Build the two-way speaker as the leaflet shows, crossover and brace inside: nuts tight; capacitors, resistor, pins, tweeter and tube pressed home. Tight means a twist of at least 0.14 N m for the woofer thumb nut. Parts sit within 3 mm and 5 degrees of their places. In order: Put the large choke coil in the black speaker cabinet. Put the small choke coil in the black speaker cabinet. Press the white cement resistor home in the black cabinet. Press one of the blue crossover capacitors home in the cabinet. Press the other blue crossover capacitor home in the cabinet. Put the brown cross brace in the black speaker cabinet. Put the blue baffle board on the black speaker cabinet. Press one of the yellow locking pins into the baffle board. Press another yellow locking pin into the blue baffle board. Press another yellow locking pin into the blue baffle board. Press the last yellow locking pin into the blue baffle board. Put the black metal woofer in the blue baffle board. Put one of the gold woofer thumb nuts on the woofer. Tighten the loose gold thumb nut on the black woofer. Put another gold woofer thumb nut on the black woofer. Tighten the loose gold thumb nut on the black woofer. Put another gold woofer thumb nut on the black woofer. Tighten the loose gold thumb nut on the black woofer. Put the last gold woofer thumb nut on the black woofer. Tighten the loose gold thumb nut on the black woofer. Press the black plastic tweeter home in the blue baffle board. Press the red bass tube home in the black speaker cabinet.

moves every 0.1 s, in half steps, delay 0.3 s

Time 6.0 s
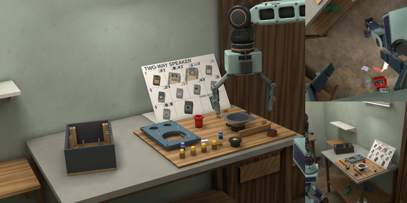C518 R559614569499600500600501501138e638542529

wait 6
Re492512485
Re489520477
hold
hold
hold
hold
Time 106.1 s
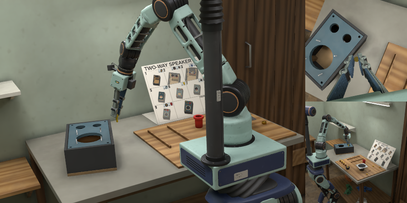C518 R449654705471594516548499588014e512540630

R382490524502512502500e429572510
R388498524502512502500e438578519
R402504522503508504500e449578523
R424512519503506504500
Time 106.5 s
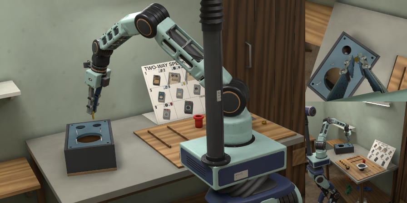C518 R420651711473594519556499583014e493556633

R451516511
R477516505500502502500
R492510503
R498502502
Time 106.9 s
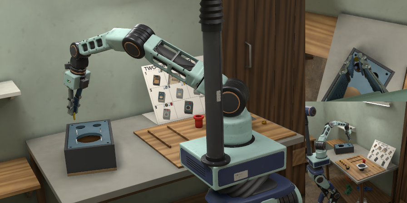C518 R403653714474594522560498580014e483572637

hold
hold
R502510500500500502500
R502520500
R502526500502500502500
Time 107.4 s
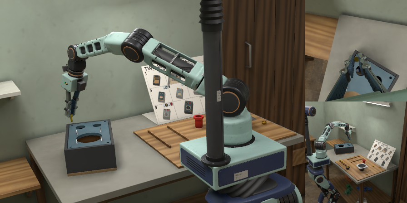C518 R402655714473594522560499580014e483573638

R500524500
R500524500
R500524502
R500526502
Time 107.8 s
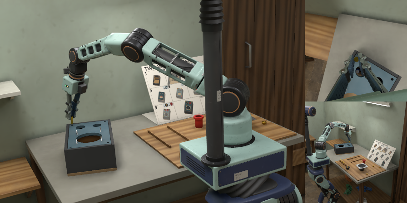C518 R403658714472593522560499580014e483573638

R500530502
R502528502
R502532502
R502532502
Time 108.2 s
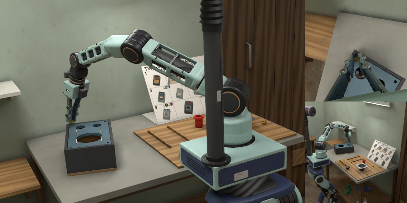C518 R402662714472593523560499580014e482574638

hold
R502520500
hold
hold
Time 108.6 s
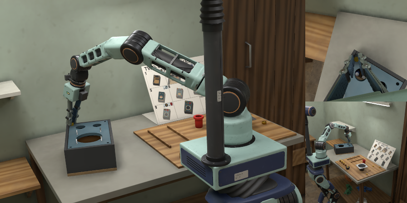C518 R402664715471593523560499580014e482575638

R502514500
R502508500
R502504500
R502498500
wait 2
R502502500
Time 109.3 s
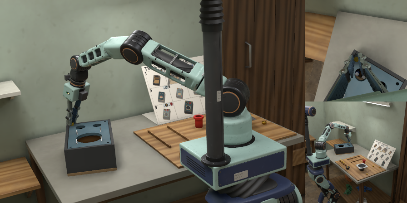C518 R402664715471593523560499580014e482575638

R502504500498500500510
R502504500498500500507
hold
hold
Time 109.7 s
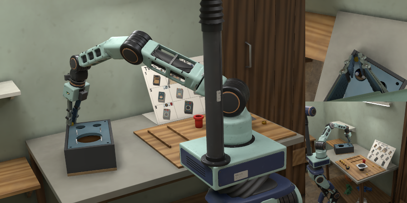C518 R402664715472593523560499580014e482575638

hold
hold
R500486500
R506470497
R533458491500504498500
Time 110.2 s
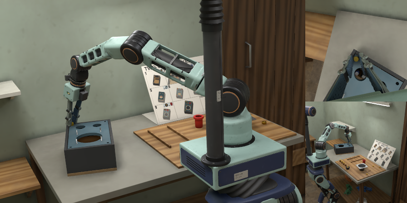C518 R403665715472593522560500580022e482575638

R566460483497508494503
R596472477495512495500e533428459
R613490472493514493503
R623504469493514491500
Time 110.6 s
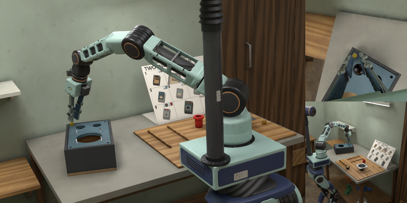C518 R408658713473594522562499579022e484570637

R621510469493514491500
R625516469493514491500
R623516471493514491503
R625518469493516491500
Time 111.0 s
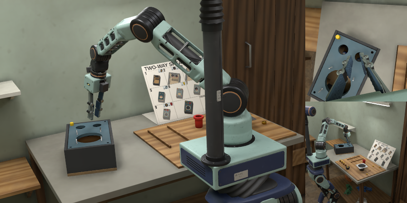C518 R435657706480596520570499571026e496551627

R621516467491516491500e540466482
R621516469491514491500e539470487
R619516471491514493500e541470492
R621516471491514493500
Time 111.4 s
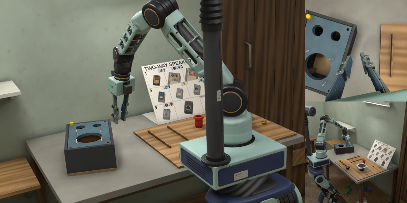C518 R459660700486597518577499564029e504544624

R621516469491514493504
R623516469491516493500
R623514469491516493504
R621516471491514493500
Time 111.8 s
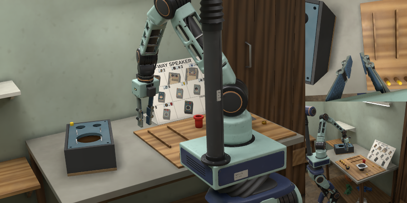C518 R485663693492599513583500556029e514537622

R621518471491514493500
R621520471491514493500
R617524470491514493500e520496513
R599530474493512495500e507504519
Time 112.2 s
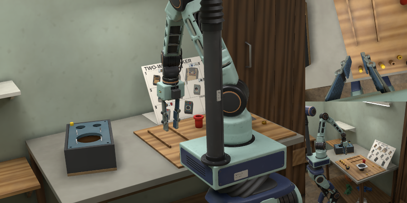C518 R511666686496600507588500547034e525532623

R576532481495510495503e498508529
R549528489
R523524495497502496500
R508514499
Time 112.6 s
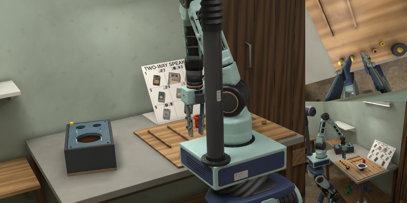C518 R536673679500600502593499537035e531531628

hold
hold
hold
hold
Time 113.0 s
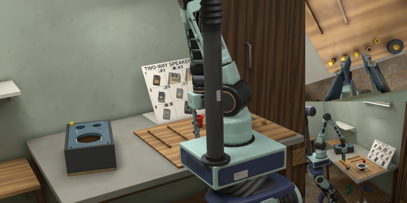C518 R540676679501600501593498536037e529532631

hold
R500516500
R500530500
R500534502500502500500
R500528500
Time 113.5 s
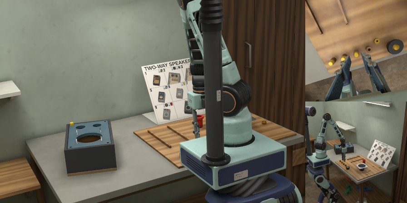C518 R540677679502600501593498537037e529533632

R500516500
hold
hold
R502500500500500500463
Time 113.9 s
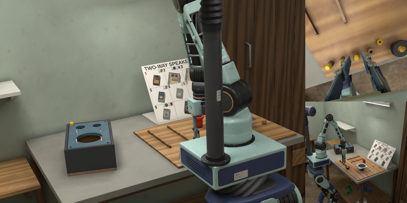C518 R540683679502600500593498536037e527535638

hold
R500500500
hold
hold
hold
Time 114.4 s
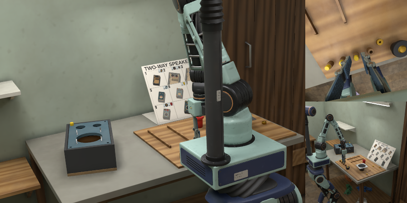C518 R540683679502600500593498536029e527535638

hold
hold
R500486500
R500470500
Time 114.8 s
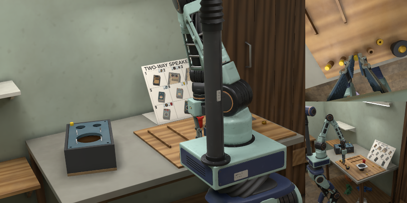C518 R540683679502600500593498536014e527535638

R494450501
R483436506500498500500
R454436516500494500500
R425444529498490500500e487496465
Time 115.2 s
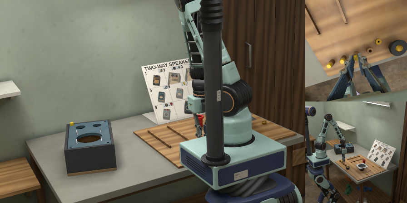C518 R539677679501600501593498536014e529532632

R403454540498486498500
R395466543500486500500
R391474543500486500500
R391480541500484502500
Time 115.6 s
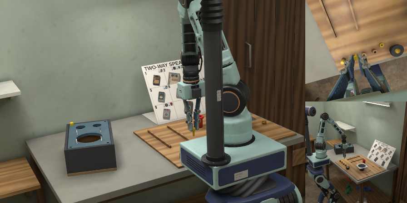C518 R525664685502600500591498542014e528531624

R389482544500484502500
R391480543500486502500
R391482543500486502500e446536516
R391482543502486502500
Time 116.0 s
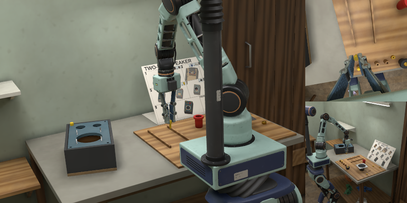C518 R504660693502600500586498551014e519534625

R391482543502486502500
R393482543500486502500
R393482543500484502500
R391482543502484502500
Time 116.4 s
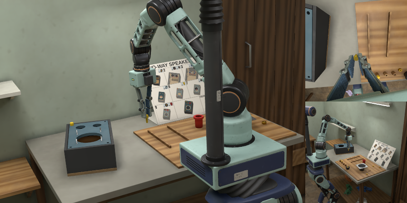C518 R477655704502600501579498561014e505545630

R391488543502486502500
R395492543500486502500
R408502539501488504500
R429510530503490504500
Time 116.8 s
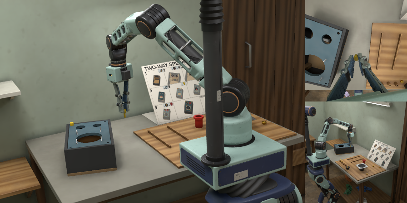C518 R457652712503600501573497568014e497553636

R456514518
R477516509500498502500
R493510505
R498504502
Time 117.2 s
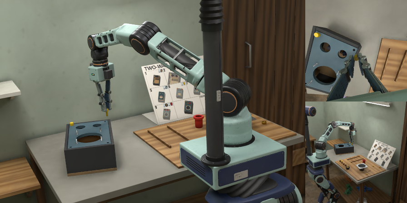C518 R438654719502600501567498574014e489571648

hold
hold
R500510500e495504493
R502522500502500502500
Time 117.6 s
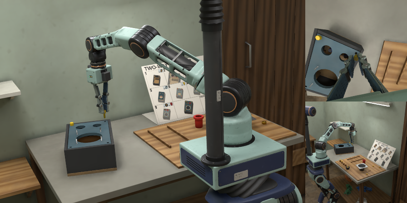C518 R437655720501600501567499574014e489573649

R502528500
R500524500
R500524500
R498524500
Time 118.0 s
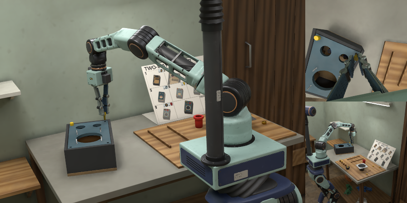C518 R437658720500600502567498574014e488573648

R500524500
R500530500
R500528500
R500532500
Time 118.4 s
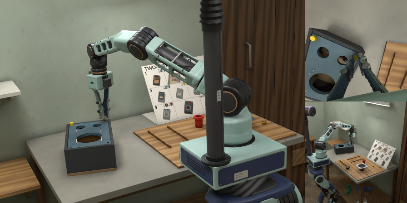C518 R437662720500600502567498574014e487574648

hold
R500520500
hold
hold
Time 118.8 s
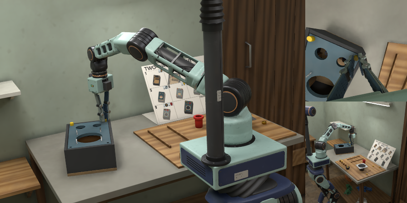C518 R437665720500600503567498574014e487575648

R500514500
R500508500
R500502500
R500498500
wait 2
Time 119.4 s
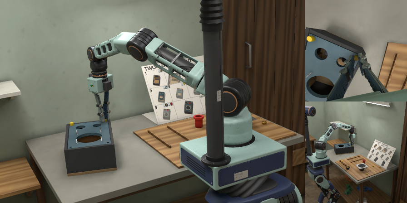C518 R437665720500600502567498574014e487575648

hold
R502500500
R502504500500500500510
R500504500500500500507
hold
R500500500
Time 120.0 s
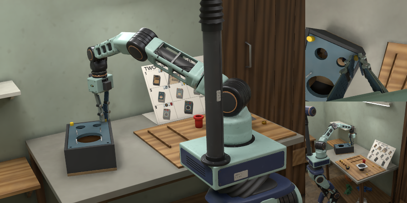C518 R437665720500600502567498574015e487575648

hold
hold
hold
R500488500
R506474497
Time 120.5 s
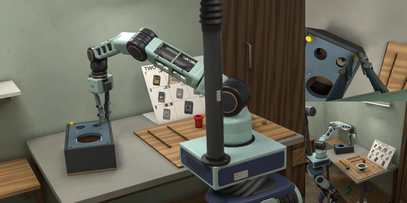C518 R437665720500600502567498574022e487575648

R525462489500502500500
R549462475498506500503
R575474461498512500500e525428450
R596490452500516500505
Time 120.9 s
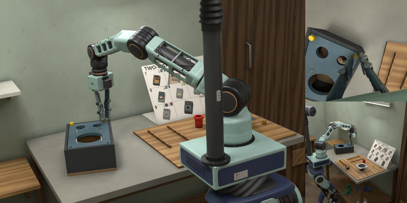C518 R438662719500600502567498574022e488573648

R602504450500516498500
R604512449500514498506
R602518450498514498500
R604518447498516498500
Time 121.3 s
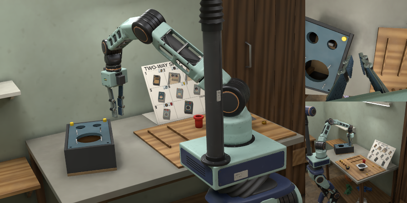C518 R459658709500600502575499567027e496554635

R604518447498516498500e542458468
R604518447500516498504
R604520447499516496500
R602520450497516496500
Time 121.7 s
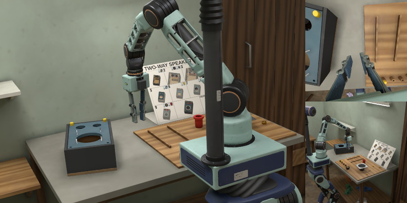C518 R478661699500600502581499559028e504545629

R604520449498516498500
R602522450498516498503
R598524450498514498500
R594528453500514498500
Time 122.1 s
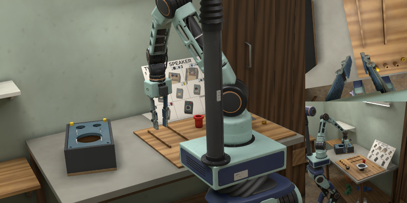C518 R501665688500600502587499549032e515536624

R579530459500512498500e522492501
R562532469500510498500
R534528483
R519524491
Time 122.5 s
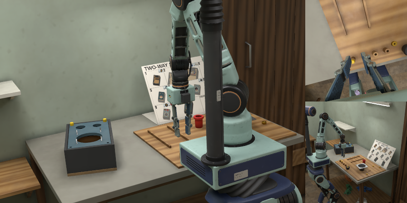C518 R524671676500600501592499538035e528531622

R508512497
R502504500
hold
hold
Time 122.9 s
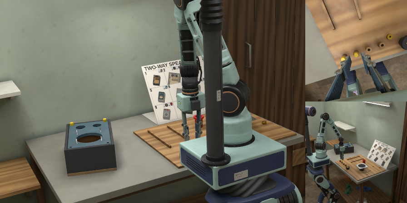C518 R529676673501600501593499536035e527531625

R498516500
R498530500
R498534500
R500528500
R500516500
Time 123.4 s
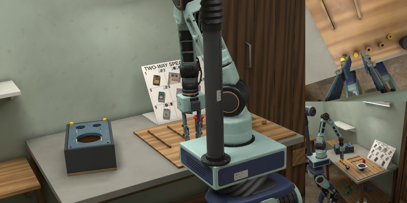C518 R529677674501600501593498537035e526532626

R500504500
hold
R500498500500502500465
hold
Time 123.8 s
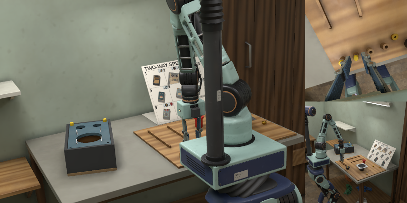C518 R529683673502600501593498536035e523535632

hold
hold
hold
hold
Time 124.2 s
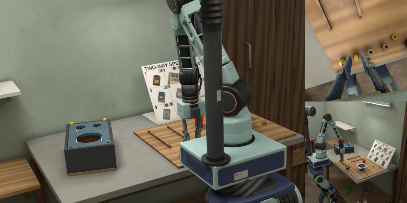C518 R529683674502600501593498536025e523535632

hold
hold
R500486500
R498468498
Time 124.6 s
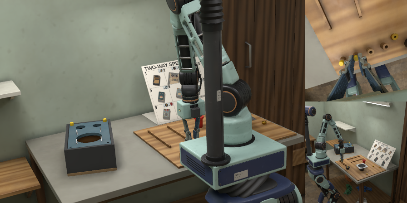C518 R529683674501600501593498536014e523535632

R487446496500496500500
R469436494498492500500
R436436489498486500500
R407448485500478498500e509490450
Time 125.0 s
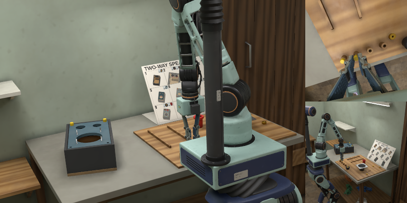C518 R528678673501600501593498536014e525533629

R386458481500474498500e487500461
R380468480500474500500e472508472
R378476481498472502500
R376478481498472502500
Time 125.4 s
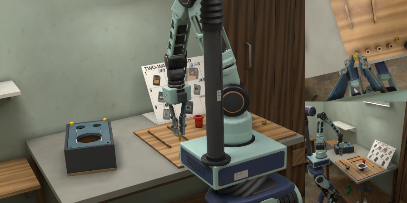C518 R509664671502600501587498550014e529529614

R374480479500472502500
R376480479500472502500
R378480481500474502500
R376478481500474502500e446530489
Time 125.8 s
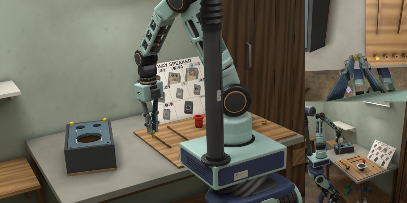C518 R482659666502600501575498566014e520532610

R376480479500472502500e442534490
R376480479500472502500e443536496
R378480482500472502500e444540502
R380482482500472502500e444544504
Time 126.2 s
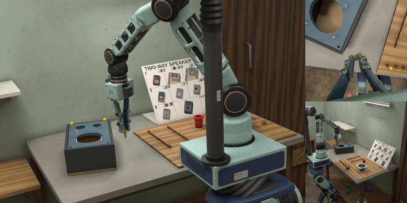C518 R459655663501600502562498578014e512537609

R380486482500474502500e443550508
R382490482500474502500e441556512
R397500484498478502500e445558514
R415510487499482504500
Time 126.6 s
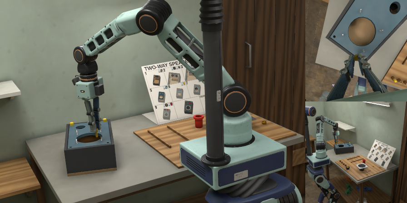C518 R432651659501600502544497590014e499546608

R447520493501488504500
R477522497
R494514501
hold
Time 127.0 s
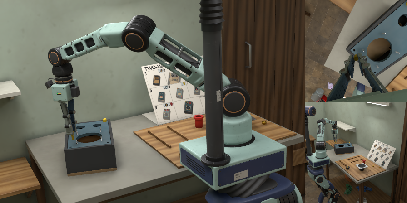C518 R412652655501600501530498595014e486559611

hold
hold
R502510500
R502522498500500502500
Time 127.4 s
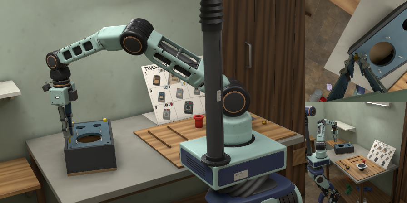C518 R410655655500600502529498596014e484561612

R502526498
R502524500
R500524500
R500526500
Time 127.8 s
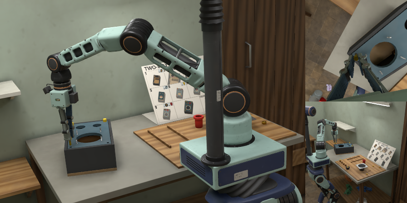C518 R410658655499600502529498596014e484561611

R500526500
R500528500
R500526500
R500530500
